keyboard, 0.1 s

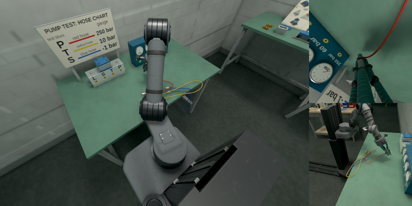R -73 639 756, -33 83 44, 60 55 -58, 15. Base. Camera 1518, 0 83 56, 100 0 0

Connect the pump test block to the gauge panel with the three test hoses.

> a3 f4 w19 i1 e3 j1 x15
